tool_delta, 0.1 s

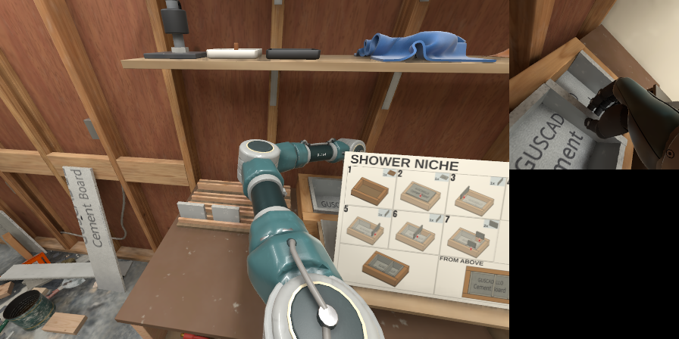R 395 479 556, -2 100 0, 100 2 -1, 9, tips 15 33 125, 21 58 125, 4 57 125, -13 54 122, -27 54 109. Base. Head -66 33. Camera 596, 0 55 84, 100 0 0

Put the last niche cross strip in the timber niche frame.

R501500500500500500491t499507498i499496499m500500499r501497499l500500500 B500500500 E500500
